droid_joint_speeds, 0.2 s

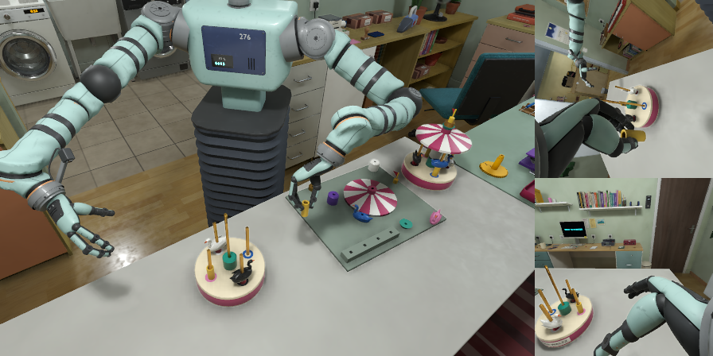R joints 75 24 -38 16 134 -83 0, 645 -120 200, -35 62 -70, 88 47 -2, 81, tips 13 -10 103, 18 89 104, 3 90 105. L joints 27 64 -21 113 94 -70 -22, 473 267 187, 37 13 -92, -31 95 1, 10, tips 13 -27 105, 21 -49 105, 6 -50 105. Torso joints 321. Base. Camera 1002 263 711, -75 -12 -65, -18 98 2

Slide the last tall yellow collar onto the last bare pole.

[0.00, 0.00, 0.00, 0.01, 0.00, 0.00, 0.00, 0.00, 0.000, 0.000, 0.000, 0.000, 0.000, 0.000, 0.000, 0.000, 0.000, 0.61, -0.57, -0.44, -0.20, -0.44, -0.30, 0.54, 1.00, 0.000, 0.000, 0.000, 0.000, 0.000, 0.000, 0.000, 0.000, 0.000, 0.000, 0.000, 0.000, 0.00]
